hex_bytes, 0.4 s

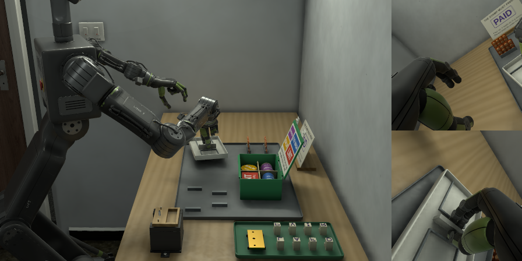R 37 724 1744, 16 99 2, -15 0 99, 4, tips 16 38 123, 23 57 125, 6 58 124, -10 43 56, -22 42 51. L -92 602 1934, 42 91 2, -91 42 -5, 58, tips 15 -10 124, 24 -83 125, 6 -83 125, -10 -40 66, -21 -39 60. Base. Camera 778, -1 35 94, 100 2 0

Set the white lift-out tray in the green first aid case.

79077D6E880780481BFFF80080080080080080080080080080080080080080080080080080080080080064A800800800800800800800800800800800800800800800800800800
